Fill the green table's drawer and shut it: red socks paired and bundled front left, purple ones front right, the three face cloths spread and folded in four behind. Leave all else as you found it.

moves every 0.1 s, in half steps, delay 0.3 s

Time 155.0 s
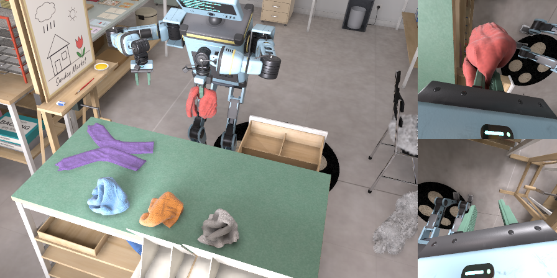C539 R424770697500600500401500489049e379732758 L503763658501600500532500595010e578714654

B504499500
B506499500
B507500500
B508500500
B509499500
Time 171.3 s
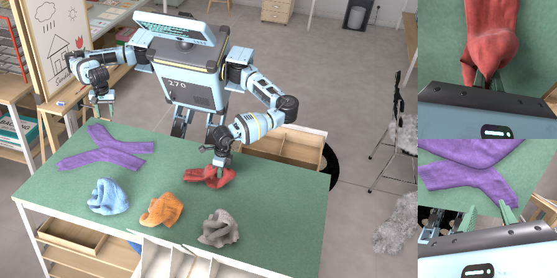C539 R389770623500600500401500490049e345732684 L527799556500600500531500595010e593731593

hold
hold
L500500500501500502510
hold
L500500500500500500521
hold
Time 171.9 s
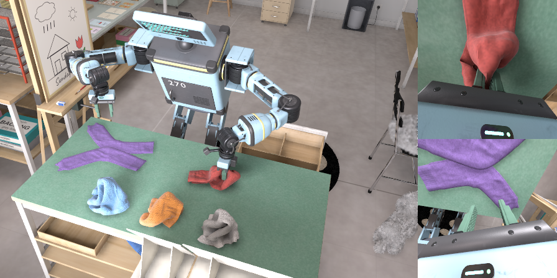C539 R389770623500600500401500490049e345732684 L531800555500600500531500595010e595731594

L500500500500500500525
hold
hold
hold
L500500500500500500524
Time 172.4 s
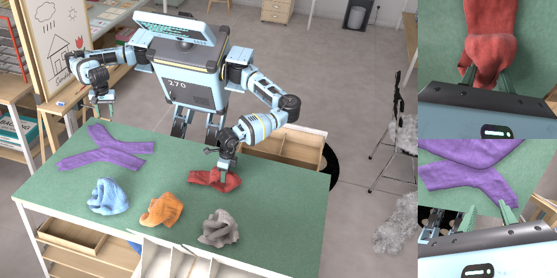C539 R389770623500600500401500490049e345732684 L531800555500600500531500595049e595731594

hold
hold
hold
L500500500500500500509
L502480499
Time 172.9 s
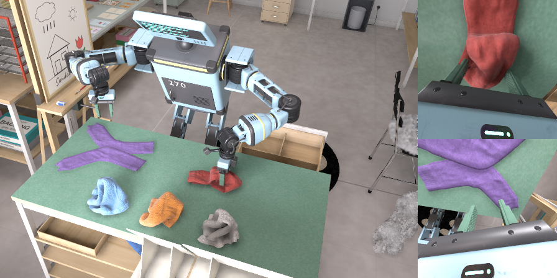C539 R389770623500600500401500490049e345732684 L531800555500600500531500595083e595731595

L503454497
L508442497500494500500e505474503
L512444498500486500493
L516452497500478500500
L518460496500472500494
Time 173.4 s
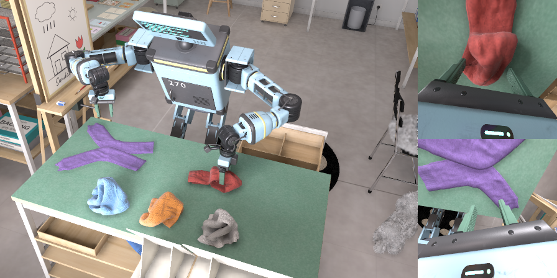C539 R389770623500600500401500490049e345732684 L531795555500600500531500595092e596730595

L522466497502468499500
L526470495502466499494
L530474496500466500500
L533476497500466500495
L537480496500466500500
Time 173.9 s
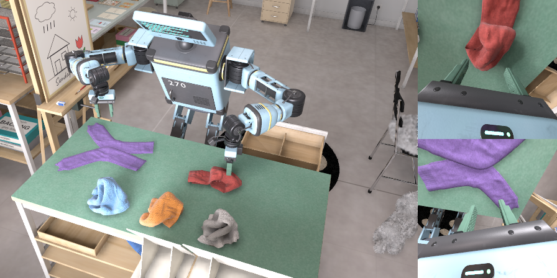C539 R389770623500600500401500490049e345732684 L536783554500600500509500600080e599725597

L540482495500468500495
L543486496500468500500
L546490497500466500497
L542494499500472500500
L533498497500480500500
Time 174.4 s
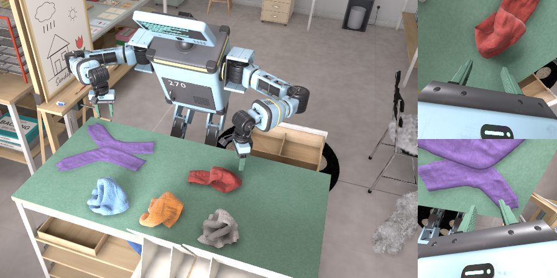C539 R389770623500600500401500490049e345732684 L544777553500600500480500598064e604724602

L520500497500488500500
hold
hold
R499500503500498500500 L482500510500502500500e497492497
R497500505500496500500 L464500519500504500497
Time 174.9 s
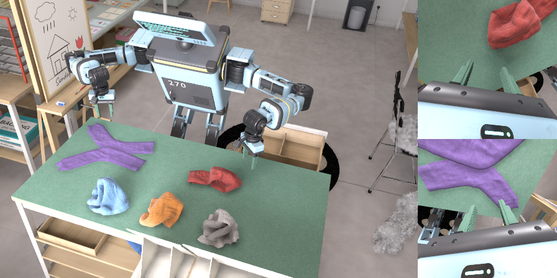C539 R389770623500600500401500490049e345732684 L555775552500600500455500589061e608724607

R496502508500494500500 L446500527500506500500
R494504508500492500497 L432504536500508500497
R494502508500492500500 L425502540500508500500
R495502510500492500500 L425502540500508500500
R495504510500492500500 L427502540500508500500e466492469
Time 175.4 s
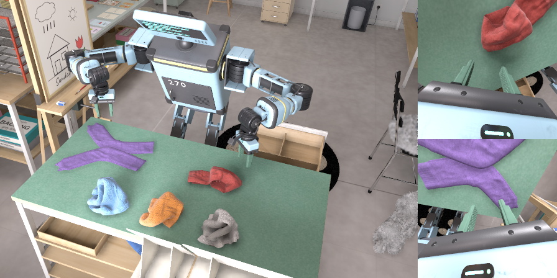C539 R389770624500600500401500487049e345732685 L548775556500600500457500590058e607723605

R493504511500492500500 L427502540500508500495
R494506513500492500500 L427502540500508500500
R494506513500492500497 L429502539500508500500
R494506513500490500500 L429504539501508502500
R494508513499490498500 L427504540501508502496e447496467
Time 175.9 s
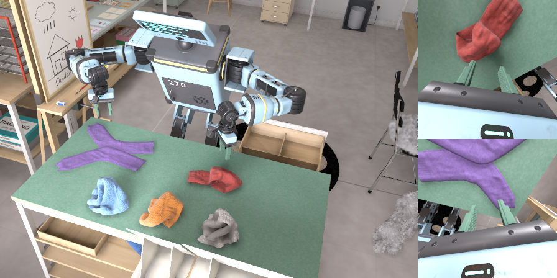C539 R387771626500600500402500479046e344732689 L527775567500600500464500593051e597722596

R494508513499492498500 L429504539500508500500e440494467
R492508513500492500500 L429504539500508500500e437498469
R492510513500492500500 L429506539500508500500e435498471
R494510513500492500497 L429506539500508500496
R494510513500492500500 L429504539500508500500
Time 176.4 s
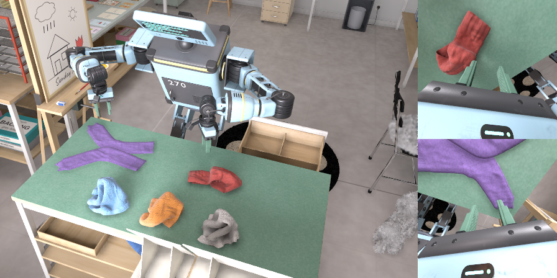C539 R385773630500600499404500471043e343732694 L507776578500600500472500596047e583722587

R492512515502492499500 L431506538501508502500
R491512516500492500500 L431506538501508502500
R492512515500492500500 L431506538500508500496
R492512515500492500500 L431506538500508500500e423498492
R492512515500492500497 L431506538500508500500e425498496
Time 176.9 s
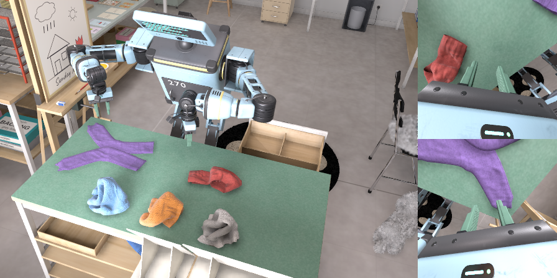C539 R383775633500600500407500464040e343731699 L489777587500600500478500598043e563722580

R492514515500492500500 L431508538500508500500e420502500
R492514515500490500500 L429510539500508500500e421504504
R489516518498490501500 L424510543499508503500e417504509
R488518521499490503500 L419514547499508503500e411506517
R489522523499488503500 L417522547498508501500
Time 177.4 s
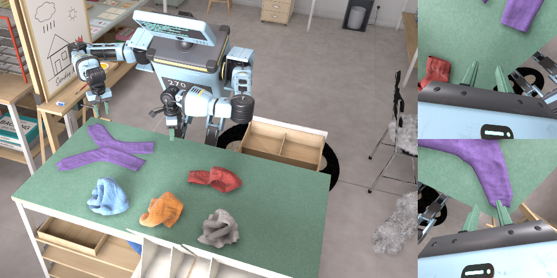C539 R381779638500600500410500456037e343731705 L468780599501600500487500599039e541723578

R488524521498488501500 L419526547498510501500
R490532520500488500500 L428534543498510501500
R491534516499488503500 L439536533498508501500
R495542510499490503500 L461544522498506501500
R497546505498494501500 L482548510498506501500
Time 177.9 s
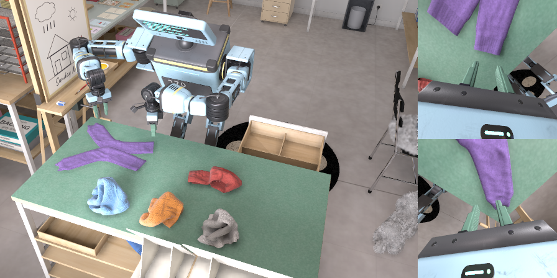C539 R378784643498600499415498447037e343729714 L448784610500600498494502600039e516725583

R499546503 L494550502
R499542503 L497544499
R500524500 L500526500e498508501
hold
hold
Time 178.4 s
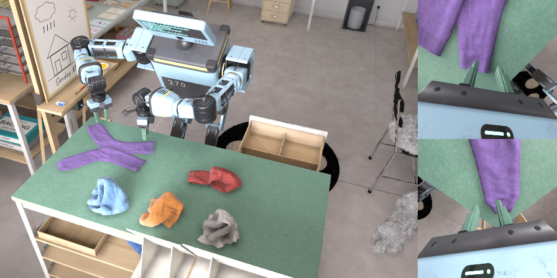C539 R376797646497600498420496440037e344729717 L436797616500600497501503600039e506732589

L500498500
R500502500
R500504500 L500504500
R500504500 L500506500
R500504500 L500506500
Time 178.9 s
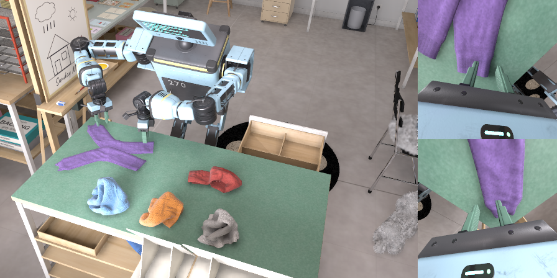C539 R376800646497600497420496440037e344730716 L436800616500600497501503600039e505733589

R500506500 L500506500
R500506500 L500506500
R500504500 L500506500
R500504500 L500506500
R500506500 L500506500
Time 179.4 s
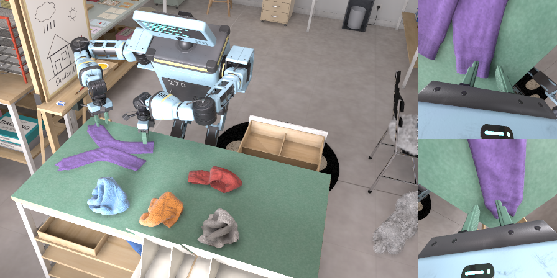C539 R376801646497600497420496440037e344731716 L436801616500600497501503600039e505734589

R499506498 L500506500
R499506498 L500506500
R500504500 L500506500
R500504500 L500506500
R500506500 L500506500
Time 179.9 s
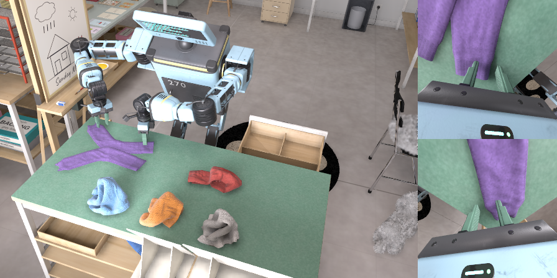C539 R376802646497600497420496440037e344731716 L436803616500600497501503600039e505735589

R500506500500498500493 L499506498500500500491
R497502499 L499504496
R494500496500500500486 L500500494500500500484
R494500496 L499500492
R494500496500500500490 L499500492500500500490
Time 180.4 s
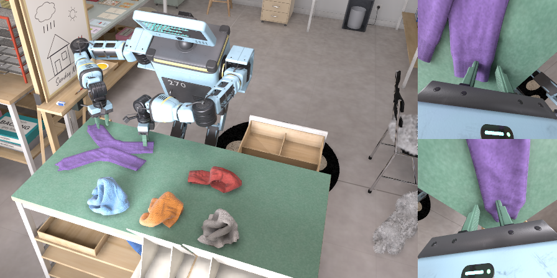C539 R376804646498600497420496440036e344732715 L436805616500600497501503600038e505736589

R494502496500500500490 L499502492500500500490
R492506496500500500496 L501506491500500500496
R492506496 L501508491
R494506496 L499506492500500500495
R494508496502500499495 L499508492
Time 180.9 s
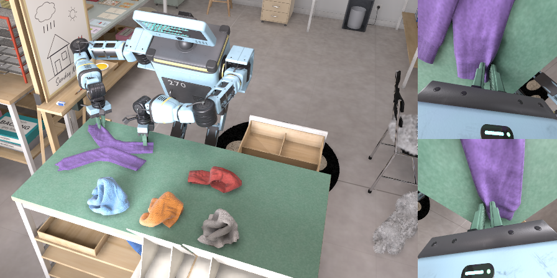C539 R375804645498600497420496440012e344732715 L436805614500600497501503600012e506736589

R492506494 L501508491
hold
L501506496
hold
hold
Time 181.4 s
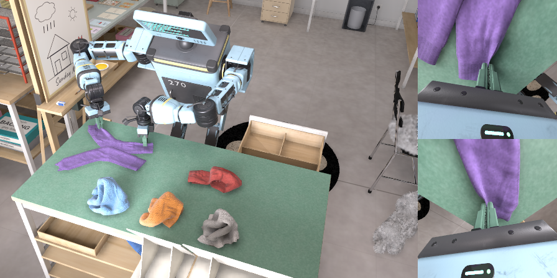C539 R373804644498600498420497440003e344732714 L436806613500600497501503600002e506737588

R499494498501498502500 L501498496
R499480498500496500500 L501488496
R500464494500492500500 L499474496500502500500
R501452491502490499500 L499464498502504499500
R501448489501490497500 L501462496
R499452485501488497500 L499464492502502499500
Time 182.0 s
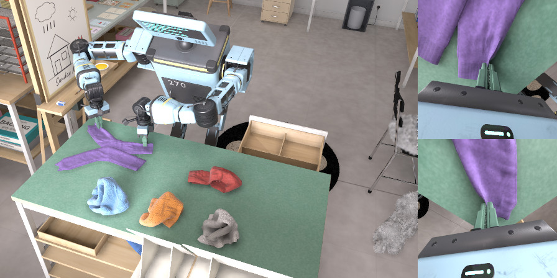C539 R373802643498600498421497439003e344732714 L436805612500600497501503600002e507736588

R499454484502488499500 L497466491502504499500
R498456482502488499500 L497468491502504499500
R497458480502488499500 L497472491502504499500
R497460478502486499500 L496472489502504499500
R495460474500480500500 L497474484500506500500
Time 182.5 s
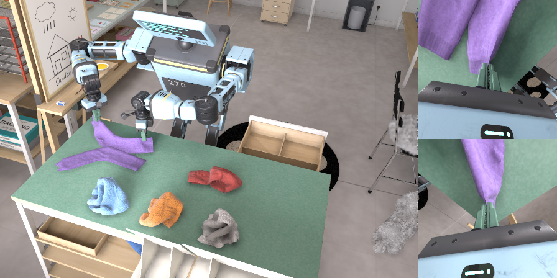C539 R373789640499600499428498431003e343731712 L436795610500600498504502600002e508731587

R495458472500476500500 L496474482500506500500
R493458467500474500500 L494474483500508500500e500480500
R492462463500474500500 L493476479500508500500e500480500
R490466459500476500500 L494480477500508500500
R490472457500476500500 L494484477500508500500
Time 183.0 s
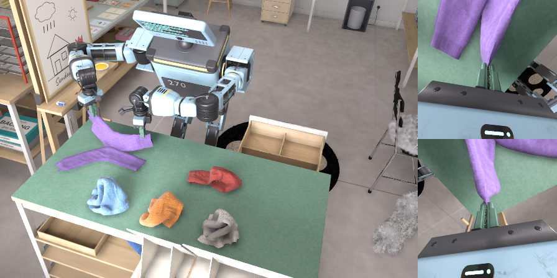C539 R372778634499600500439499421003e343731705 L435788607500600499508501600002e508728587

R488480458500474500500 L494488477500508500500
R488488458500474500500e504496461 L494492477500508500500
R487496456500474500500 L494496477500508500500
R487498454498472501500 L492500477500508500500
R486500452498472501500 L492500477500508500500
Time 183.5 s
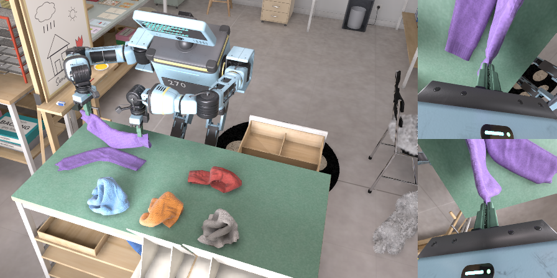C539 R369768622500600500462500408003e343732693 L433782600500600500516500599002e508724587

R486500452500472500500 L494500477500508500500
R488500460500478500500 L495500480500506500500
R490500472498484501500 L496502487500504500500
R496500487
L500500500
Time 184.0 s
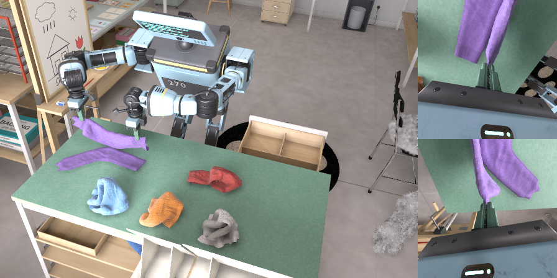C539 R366768609500600500487500401002e345732682 L431781593500600500524500597002e507724587

R500500500
hold
hold
hold
hold
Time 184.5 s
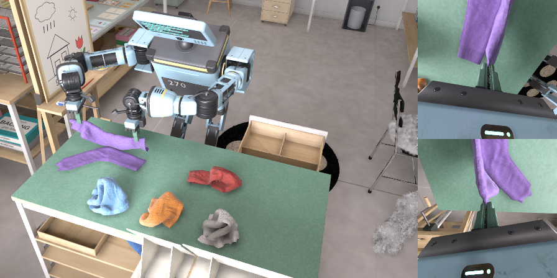C539 R364768606500600499494499400002e346733679 L431781592500600500526500597002e507725587

R498508494503494501500 L499504498500502500500
R497518486503490501500 L499510496503504501500
R495526479502486499500 L500516494503504503500
R493532473504482499500 L499520490503504503500
R494534470504480499500 L499520490503506503500
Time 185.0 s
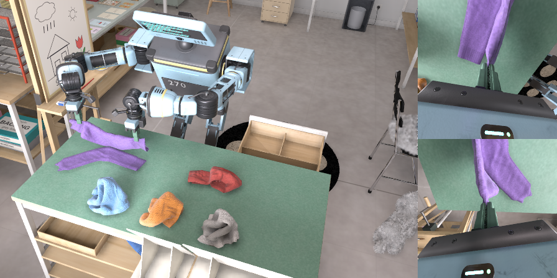C539 R364768605500600500495500400002e346733678 L431781592500600500526500597002e507725587

R492534469502480499500 L498520488503506503500
R491532467503482501500 L497518486504506505500
R490530465503482501500 L497518486506506504500
R492526463503482501500 L497518486503506503500e502506499
R490524463503482501500 L495518485503506503500
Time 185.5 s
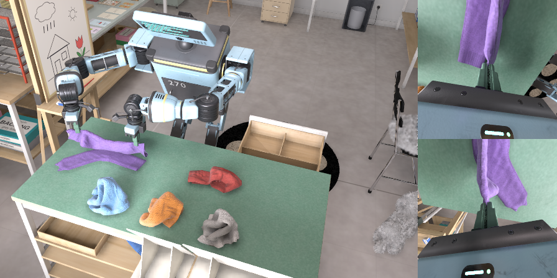C539 R362777598500600503512503401002e349736671 L430787589497600503531498595002e508729587

R489524461503482501500 L494516483504506505500
R489526461504482501500 L494516483504508505500
R490526463504484501500 L496516482503508503500
R490528465503484503500 L497518484503506503500
R491530467501486504500 L495520485503504503500
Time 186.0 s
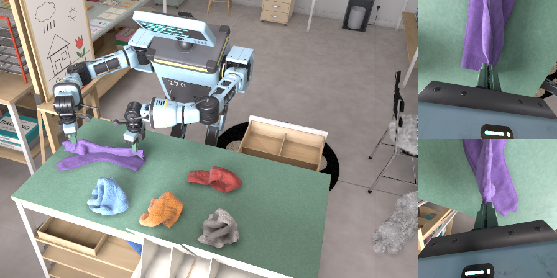C539 R360784589499600506528506404003e354738661 L429791585494600506536496593002e509732587

R492532469503486503500e526498466 L495522485505504503500
R490534472503486503500 L495522485505506503500
R492532471503488503500 L495520485503506503500
R494528477503490503500 L496518489503504503500
R495520485501494504500 L497514492
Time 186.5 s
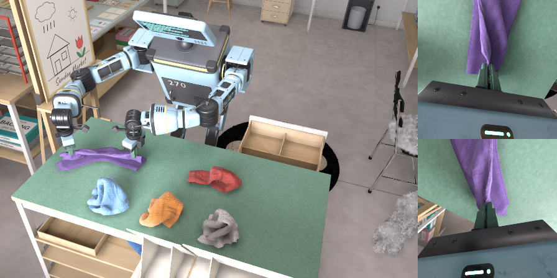C539 R358792579496599510541511410003e362739650 L428796581491599510541494591002e508736588

R497510492 L499508496
R499504498500498500500
L500500500
hold
R501500497500500500510 L499500496500502500510
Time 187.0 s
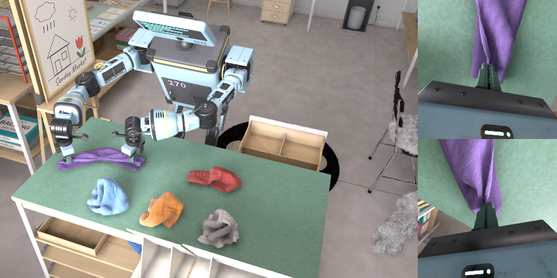C539 R356800573492599512549514414003e368740644 L427801577490599514544492589002e507739589

R506500487497500499509 L494500487497502497509
R515498476495500497521 L489498479494500494513
R525490462490502495500 L481490464490498495500
R529480454487504492524 L482478453488496496516
R521460474487514494500 L498460469490490495500
